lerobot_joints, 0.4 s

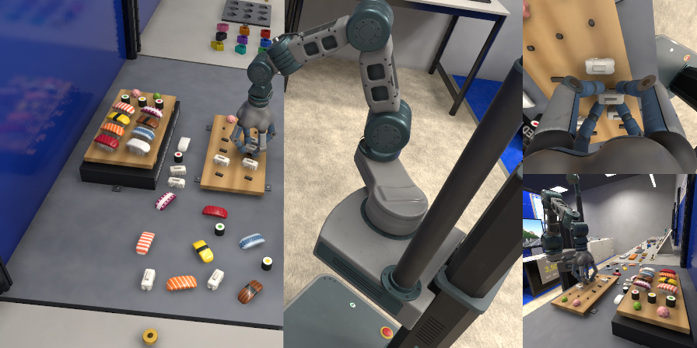R joints 38 -63 19 116 0 45 -132, 505 49 859, 0 0 -100, -92 38 0, 34, tips 0 -26 158, 27 0 157, 0 28 157, -28 0 157. Torso joints 550. Base. Camera -125 830 1660, 44 -60 -67, -72 -68 13
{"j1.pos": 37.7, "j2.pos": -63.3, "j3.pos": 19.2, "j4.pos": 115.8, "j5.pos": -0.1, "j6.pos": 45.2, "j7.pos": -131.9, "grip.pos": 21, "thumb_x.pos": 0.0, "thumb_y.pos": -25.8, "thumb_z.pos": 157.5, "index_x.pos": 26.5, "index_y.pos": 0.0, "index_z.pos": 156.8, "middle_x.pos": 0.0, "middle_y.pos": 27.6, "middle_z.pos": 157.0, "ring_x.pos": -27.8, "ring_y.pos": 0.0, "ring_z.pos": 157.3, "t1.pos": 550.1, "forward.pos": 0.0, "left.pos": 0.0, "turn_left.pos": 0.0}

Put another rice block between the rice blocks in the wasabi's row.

{"j1.pos": 37.5, "j2.pos": -63.1, "j3.pos": 20.4, "j4.pos": 115.9, "j5.pos": -0.1, "j6.pos": 43.8, "j7.pos": -131.4, "grip.pos": 12, "thumb_x.pos": 0.0, "thumb_y.pos": -16.4, "thumb_z.pos": 154.0, "index_x.pos": 15.7, "index_y.pos": 0.0, "index_z.pos": 152.2, "middle_x.pos": -2.0, "middle_y.pos": 15.6, "middle_z.pos": 152.1, "ring_x.pos": -14.3, "ring_y.pos": 0.0, "ring_z.pos": 151.9, "t1.pos": 550.1, "forward.pos": 0.0, "left.pos": 0.0, "turn_left.pos": 0.0}
